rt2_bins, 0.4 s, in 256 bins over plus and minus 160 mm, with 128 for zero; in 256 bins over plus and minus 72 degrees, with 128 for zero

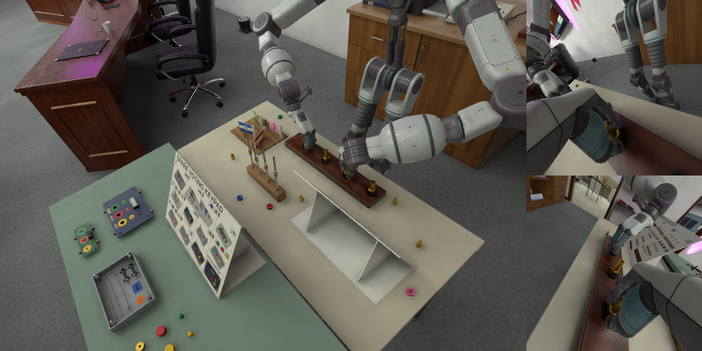R 483 -11 59, 0 -1 -100, 27 96 -1, 18, tips 22 37 153, 34 75 155, 8 77 154. L 479 239 58, 2 -1 -100, 49 87 0, 18, tips 22 -37 153, 34 -75 155, 9 -75 154. Base. Camera 1161 815 1017, -31 -61 -73, -80 58 -14

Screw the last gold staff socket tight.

0 128 129 129 128 128 68 247 128 128 128 128 128 128 128 128 128 127 128 128 129 128 68 247 128 128 128 128 128 128 128 128 128 128 128 128
